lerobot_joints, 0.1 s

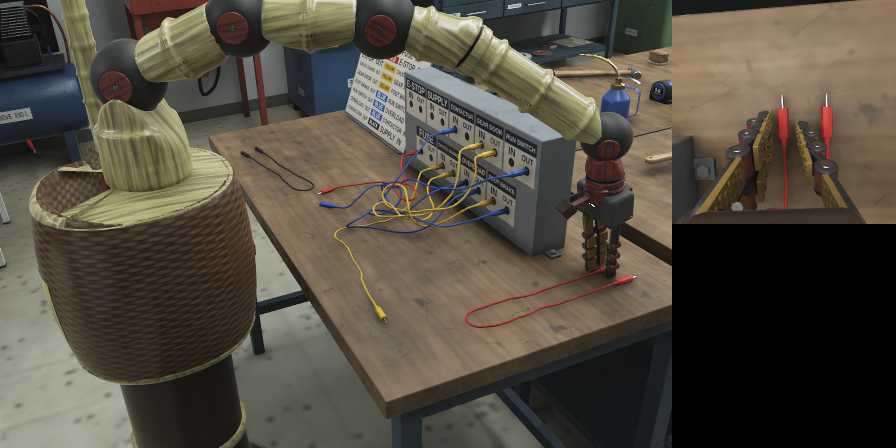R joints 28 67 15 41 12 48 -35, 793 -362 23, 19 7 -98, -1 -100 -7, 25. Torso joints 353. Base. Camera -38 -1174 716, 30 83 -47, 92 -38 -7
{"j1.pos": 28.3, "j2.pos": 67.3, "j3.pos": 15.4, "j4.pos": 41.5, "j5.pos": 11.8, "j6.pos": 48.0, "j7.pos": -34.8, "grip.pos": 19, "t1.pos": 353.1, "forward.pos": 0.0, "left.pos": 0.0, "turn_left.pos": 0.0}

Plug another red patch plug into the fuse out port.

{"j1.pos": 28.4, "j2.pos": 67.5, "j3.pos": 15.5, "j4.pos": 41.4, "j5.pos": 11.9, "j6.pos": 47.8, "j7.pos": -34.9, "grip.pos": 12, "t1.pos": 353.0, "forward.pos": 0.1, "left.pos": 0.0, "turn_left.pos": 0.0}
